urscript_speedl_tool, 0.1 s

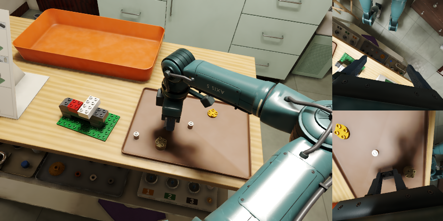R 52 546 404, 0 100 0, -16 0 -99, 30. L -368 372 208, 0 100 0, -98 0 -19, 110. Base. Camera 589, 5 78 63, 100 -7 0

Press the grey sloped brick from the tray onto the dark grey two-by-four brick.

speedl(in_tool([-0.025, 0.002, -0.091, 0.00, 0.00, -0.95]), a=5) # right
rq_move(255) # right
speedl(in_tool([0.000, 0.000, 0.000, 0.00, 0.00, 0.00]), a=5) # left
rq_move(0) # left
set_base([0.000, 0.000, 0.00])
